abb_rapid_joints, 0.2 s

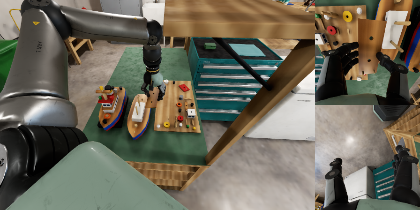R joints 1 130 10 126 -70 37 46, 379 -395 1134, 0 1 -100, 0 100 1, 126, tips 0 -75 145, 23 74 147, 0 74 147, -23 74 147. L joints 123 51 -125 106 -76 19 75, 510 317 1009, -2 -2 -100, -41 91 -1, 41, tips 0 31 144, 23 -28 146, 0 -28 146, -23 -29 146. Torso joints 742. Base. Head 33 48. Camera 120 43 1466, 56 36 -75, 54 -84 0
T_ROB_R: MoveAbsJ [0.8,130.3,9.5,126.0,-69.9,37.4,46.1], vmax, fine, tool0;
T_ROB_R: g_MoveTo 126.1;
T_ROB_R: Set_thumb [0.0,-75.3,145.1];
T_ROB_R: Set_index [23.0,73.6,146.7];
T_ROB_R: Set_middle [0.0,73.6,146.7];
T_ROB_R: Set_ring [-23.0,73.6,146.7];
T_ROB_L: MoveAbsJ [123.0,50.7,-125.1,105.6,-75.8,18.6,75.2], vmax, fine, tool0;
T_ROB_L: g_MoveTo 41.3;
T_ROB_L: Set_thumb [0.0,30.5,144.1];
T_ROB_L: Set_index [23.0,-28.4,145.9];
T_ROB_L: Set_middle [0.0,-28.5,145.6];
T_ROB_L: Set_ring [-23.0,-28.6,145.6];
Set_torso [741.5];
Set_base [0.0,0.0,0.0];
Set_head [32.8,48.2];

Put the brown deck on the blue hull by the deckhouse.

T_ROB_R: MoveAbsJ [0.8,130.4,9.6,125.9,-70.0,37.5,46.1], vmax, fine, tool0;
T_ROB_L: MoveAbsJ [130.8,56.5,-128.1,111.6,-79.6,19.1,75.3], vmax, fine, tool0;
T_ROB_L: g_MoveTo 26.1;
T_ROB_L: Set_thumb [0.0,0.7,132.3];
T_ROB_L: Set_index [23.0,-12.5,141.9];
T_ROB_L: Set_middle [0.0,-12.6,141.7];
T_ROB_L: Set_ring [-23.0,-12.8,141.7];
